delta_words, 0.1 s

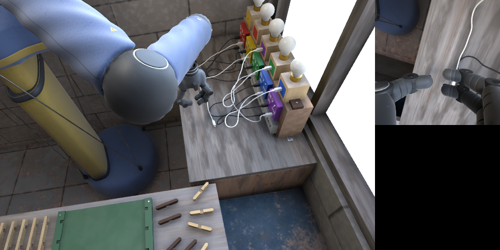R -50 791 682, 1 100 0, 93 -1 37, 15, tips 0 -20 158, 15 18 160, -15 18 160. Camera 1683, -8 81 58, 100 10 0

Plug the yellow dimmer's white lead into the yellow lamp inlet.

R right 14 down 28 near 44 cw 6 tipleft 1 open 1t500499500i500501500m500501500
